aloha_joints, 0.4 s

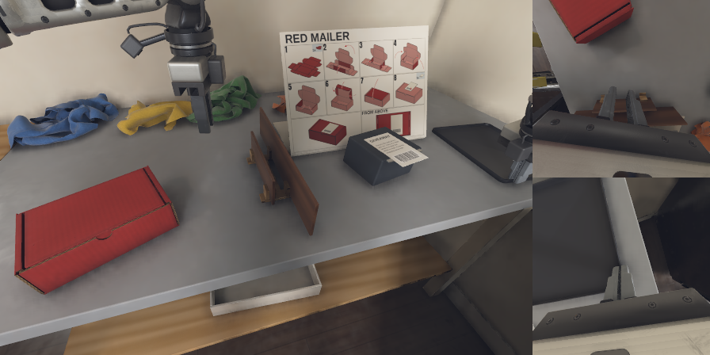R joints 96 45 -119 37 -86 73 -108, 561 -560 21, 6 -32 -95, -98 -20 0, 2. L joints 111 24 -102 72 -71 93 -43, 524 131 162, 0 0 -100, 100 2 0, 19. Torso joints 296. Base. Head 2 41. Camera 124 3 377, 75 3 -66, 4 -100 0
[1.942, 0.419, -1.776, 1.254, -1.236, 1.630, -0.745, 0.17, 1.681, 0.787, -2.074, 0.647, -1.499, 1.269, -1.891, 0.02, 0.296, 0.000, 0.000, 0.000, 0.036, 0.715]

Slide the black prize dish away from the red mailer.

[1.941, 0.419, -1.776, 1.254, -1.235, 1.631, -0.745, 0.17, 1.617, 0.673, -2.041, 0.427, -1.455, 1.283, -1.992, 0.26, 0.296, 0.000, 0.000, 0.000, 0.036, 0.715]
